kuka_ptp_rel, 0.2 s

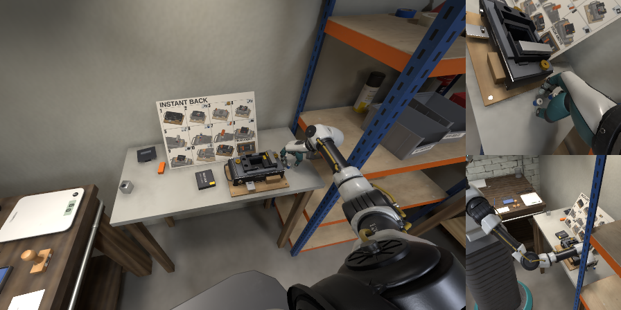R joints 20 46 67 68 -66 -46, 477 -521 886, 0 1 -100, 91 42 0, 28, tips 15 25 124, 24 69 125, 6 69 125, -10 40 66, -22 39 59. Torso joints 433. Base. Head -26 46. Camera 65 -42 1537, 63 -30 -72, -44 -90 0

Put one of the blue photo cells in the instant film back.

PTP_REL {A1 0.47, A2 -0.59, A3 -1.34, A4 -0.23, A5 0.31, A6 -1.05}
GRIP(28.4)
